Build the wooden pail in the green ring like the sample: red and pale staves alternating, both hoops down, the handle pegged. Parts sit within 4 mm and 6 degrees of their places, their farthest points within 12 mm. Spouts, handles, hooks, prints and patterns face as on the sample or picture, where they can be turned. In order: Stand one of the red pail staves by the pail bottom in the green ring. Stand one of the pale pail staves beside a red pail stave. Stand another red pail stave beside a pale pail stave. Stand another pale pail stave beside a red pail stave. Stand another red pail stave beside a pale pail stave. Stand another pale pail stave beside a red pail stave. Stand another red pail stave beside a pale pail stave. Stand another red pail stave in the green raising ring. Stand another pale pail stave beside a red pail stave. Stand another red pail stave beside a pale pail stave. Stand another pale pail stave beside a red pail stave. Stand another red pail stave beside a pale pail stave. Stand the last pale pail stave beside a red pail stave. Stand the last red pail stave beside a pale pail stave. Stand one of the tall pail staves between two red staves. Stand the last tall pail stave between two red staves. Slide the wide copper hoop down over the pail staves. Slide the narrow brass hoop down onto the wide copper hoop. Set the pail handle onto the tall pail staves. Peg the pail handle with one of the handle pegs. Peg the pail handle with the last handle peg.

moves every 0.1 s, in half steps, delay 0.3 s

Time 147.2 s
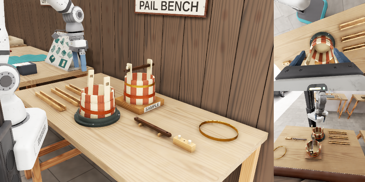C521 R437572518509599494455509589094e389463456

R488508561508584458500
R491518554512574461500
R491530544511560466500
R493558529507540478500
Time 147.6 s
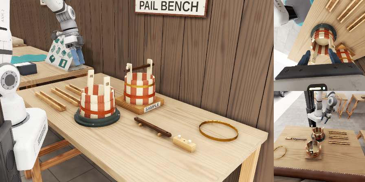C521 R434571531528594481517514597060e391464467

R497586517504520488500
R499606506504508495500
R498610501
R499604498
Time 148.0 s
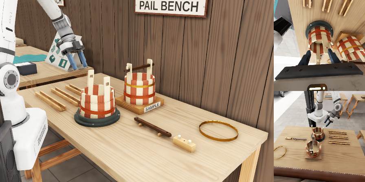C521 R433580539539588474553502585060e392469483

R500592500
R500572500
R500552500
R500528500
